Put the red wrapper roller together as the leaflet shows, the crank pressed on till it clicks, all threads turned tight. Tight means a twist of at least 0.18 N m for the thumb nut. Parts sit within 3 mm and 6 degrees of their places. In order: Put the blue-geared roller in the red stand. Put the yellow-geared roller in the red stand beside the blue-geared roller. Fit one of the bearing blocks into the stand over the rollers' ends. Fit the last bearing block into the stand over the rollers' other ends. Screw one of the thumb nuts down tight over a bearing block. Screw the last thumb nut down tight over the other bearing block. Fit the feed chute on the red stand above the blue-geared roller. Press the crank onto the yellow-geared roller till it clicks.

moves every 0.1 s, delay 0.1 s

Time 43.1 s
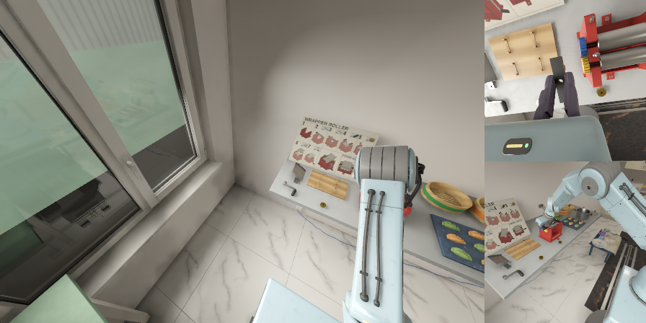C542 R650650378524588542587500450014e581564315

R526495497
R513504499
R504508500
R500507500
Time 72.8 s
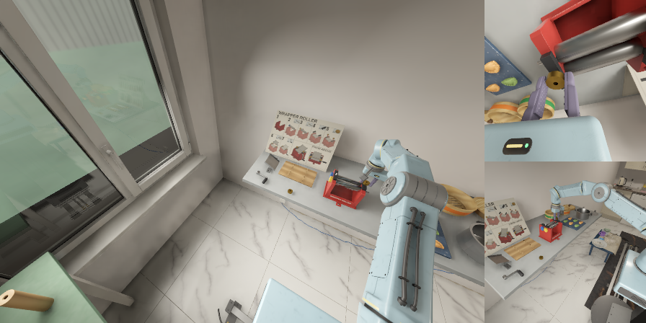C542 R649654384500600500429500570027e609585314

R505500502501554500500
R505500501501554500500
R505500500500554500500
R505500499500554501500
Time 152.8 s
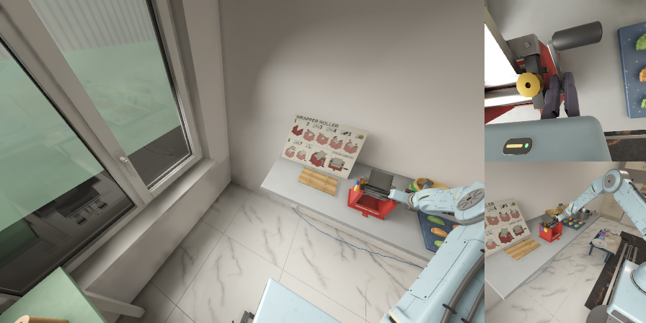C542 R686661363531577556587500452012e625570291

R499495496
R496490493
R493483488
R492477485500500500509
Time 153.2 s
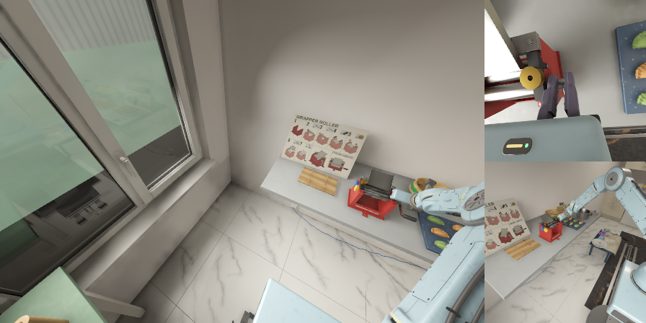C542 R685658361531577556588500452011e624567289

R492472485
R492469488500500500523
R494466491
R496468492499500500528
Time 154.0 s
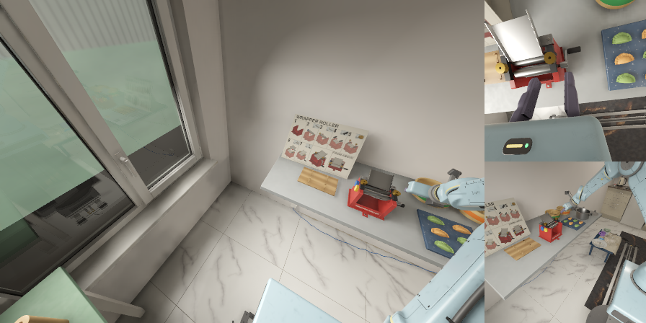C542 R681635352531577556588500452040e612549283

hold
R500500500
hold
hold
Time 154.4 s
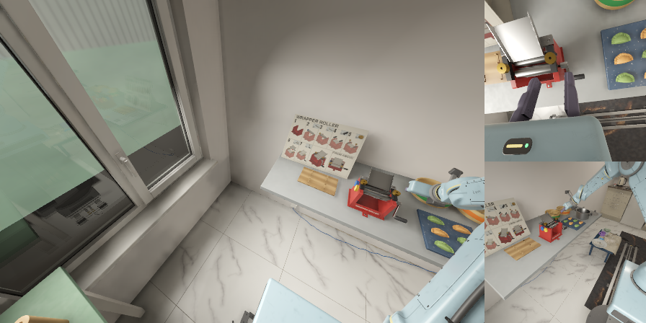C542 R680634352531577556587500451040e611549283

hold
hold
hold
hold
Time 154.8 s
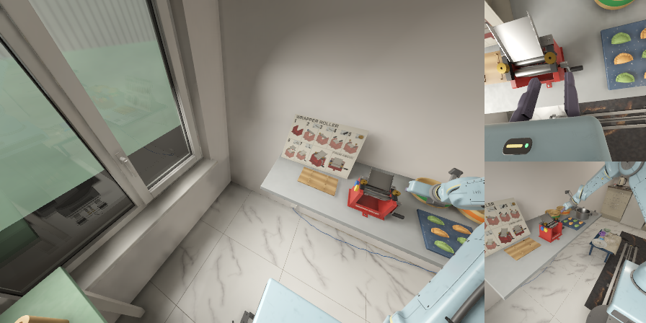C542 R680634352531577556587500451040e611549283

hold
hold
hold
hold
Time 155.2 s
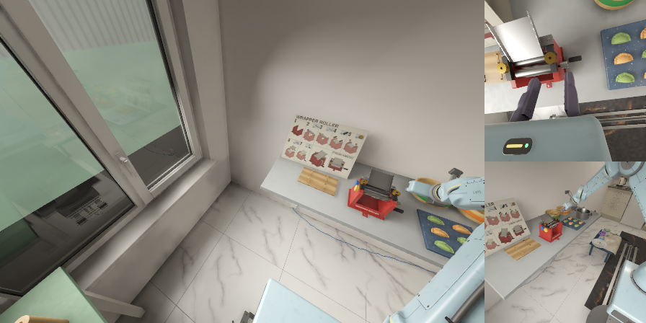C542 R680634352531577556587500451040e611549283

hold
hold
hold
hold
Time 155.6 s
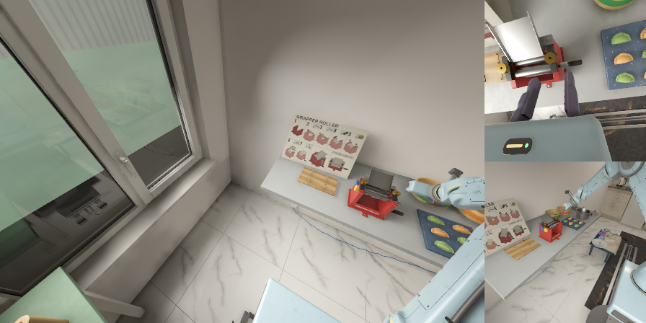C542 R680634352531577556587500451040e611549283

hold
hold
hold
hold
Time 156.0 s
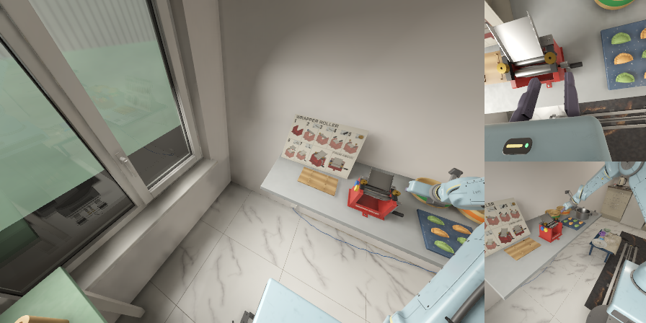C542 R680634352531577556587500451040e611549283

hold
hold
hold
hold
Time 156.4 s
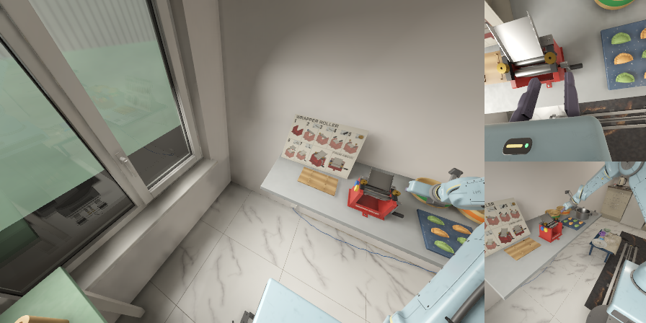C542 R680634352531577556587500451040e611549283

hold
hold
hold
hold
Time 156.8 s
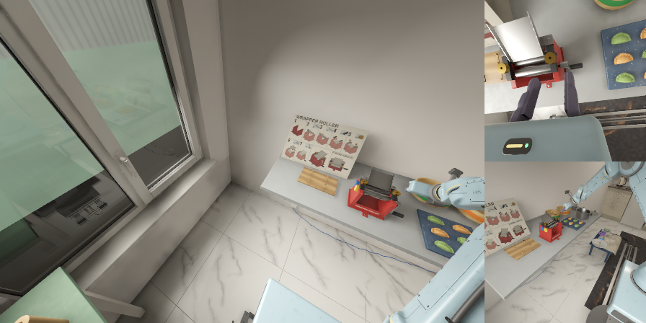C542 R680634352531577556587500451040e611549283

hold
hold
hold
hold
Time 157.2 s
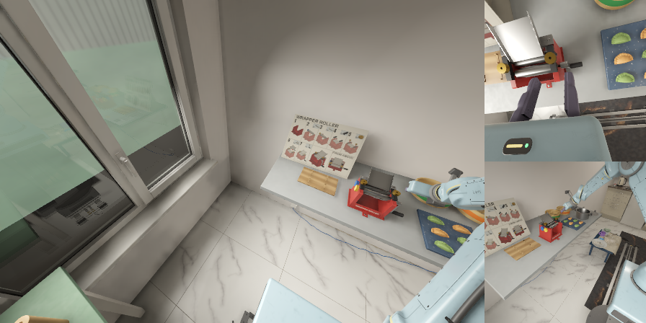C542 R680634352531577556587500451040e611549283

hold
hold
hold
hold
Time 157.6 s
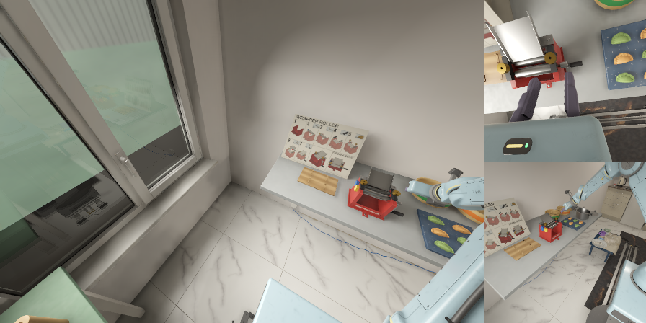C542 R680634352531577556587500451040e611549283

hold
hold
hold
hold
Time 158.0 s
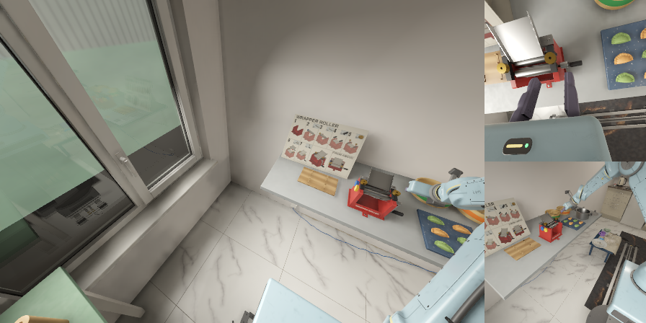C542 R680634352531577556587500451040e611549283

hold
hold
hold
hold
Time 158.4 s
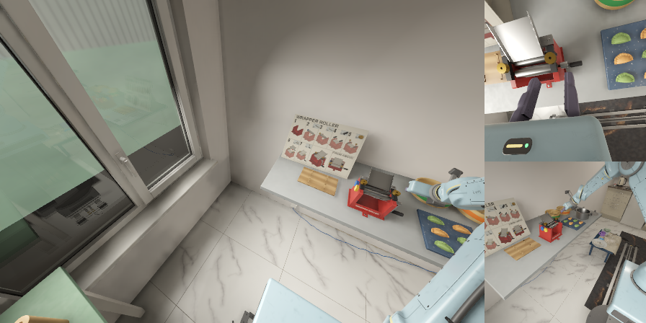C542 R680634352531577556587500451040e611549283

hold
hold
hold
hold
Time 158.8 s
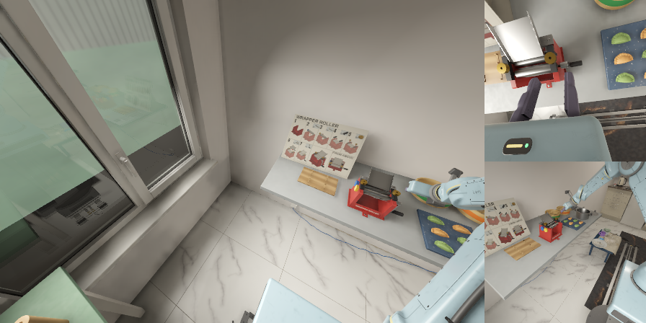C542 R680634352531577556587500451040e611549283

hold
hold
hold
hold
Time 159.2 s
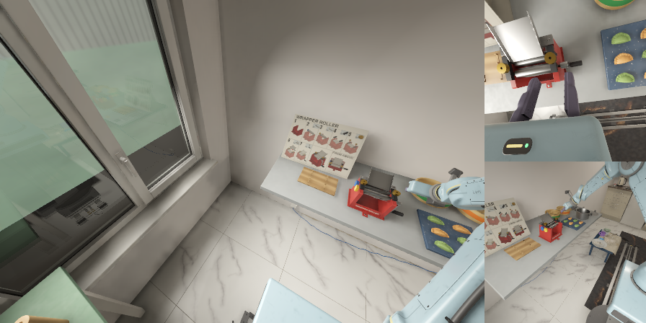C542 R680634352531577556587500451040e611549283

done
